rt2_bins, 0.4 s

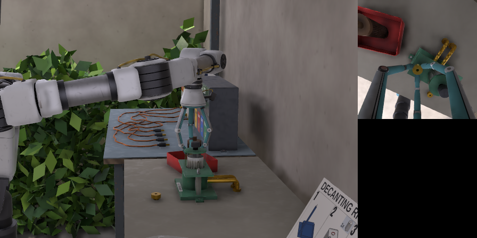R 607 118 960, 0 0 -100, -7 -100 0, 24, tips 0 -18 200, 16 9 199, -17 10 199. Camera 263 -1552 1377, 17 97 -18, 98 -18 0

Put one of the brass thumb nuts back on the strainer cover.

0 128 128 121 128 128 128 242 128 128 128 128 128 128 128 128 128
